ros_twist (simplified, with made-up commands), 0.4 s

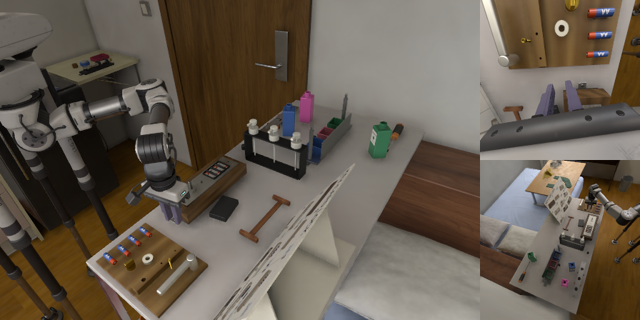R 717 -53 78, 0 1 -100, -99 11 0, 22. Base. Camera 1139 -515 679, -34 73 -59, 93 37 -7

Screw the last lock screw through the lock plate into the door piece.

twist: {linear: {x: 0.050, y: -0.129, z: 0.001}, angular: {x: -0.03, y: -0.01, z: 1.65}}
gripper: {position: 0.022}
cmd_vel: {linear: {x: 0.000, y: 0.000}, angular: {z: 0.000}}
